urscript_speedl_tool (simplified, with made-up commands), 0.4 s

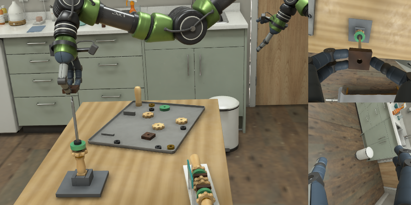R 457 434 1960, -45 54 71, 19 -72 67, 126, tips 0 -75 146, 12 74 147, -12 74 147. L -249 376 1122, -1 100 0, -8 0 -100, 34, tips 0 26 129, 12 -25 130, -12 -25 130. Base. Camera 675, -2 35 94, 100 6 0

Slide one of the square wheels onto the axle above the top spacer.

right: speedl(in_tool([0.000, 0.000, 0.000, 0.00, 0.00, 0.00]), a=5)
right: rq_move(0)
right: set_thumb([0.000, 0.000, 0.000])
right: set_index([0.000, 0.000, 0.000])
right: set_middle([0.000, 0.000, 0.000])
left: speedl(in_tool([0.000, 0.001, 0.065, 0.00, 0.01, 0.00]), a=5)
left: rq_move(217)
left: set_thumb([0.000, 0.000, 0.000])
left: set_index([0.000, 0.000, 0.000])
left: set_middle([0.000, 0.000, 0.000])
set_base([0.000, 0.000, 0.000])
